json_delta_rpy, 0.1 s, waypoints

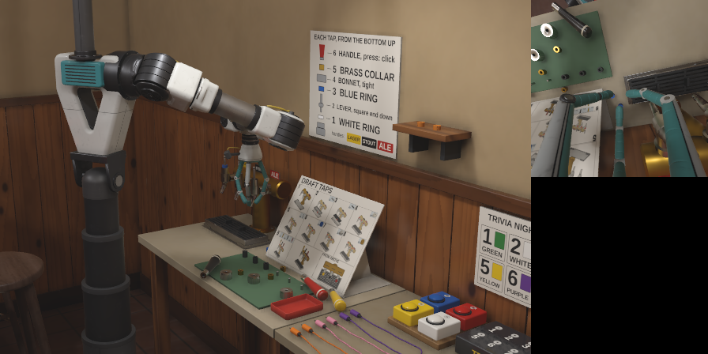R 506 -236 181, -1 1 -100, 96 29 -1, 29, tips 0 -20 200, 18 10 200, -18 11 200. Base. Camera -1595 -1310 882, 87 42 -25, 43 -90 0

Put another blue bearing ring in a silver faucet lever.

{"arm": {"position": {"x": 16.2, "y": -44.1, "z": -84.2}, "rotation": {"roll": -0.1, "pitch": -0.3, "yaw": 0.0}, "thumb": {"thumb_x": 0.0, "thumb_y": -0.5, "thumb_z": -0.1}, "index": {"index_x": -0.6, "index_y": -0.5, "index_z": 0.1}, "middle": {"middle_x": 0.6, "middle_y": -0.2, "middle_z": 0.1}}, "base": {"forward": 0.4, "left": -0.4, "turn_left": 0.0}}
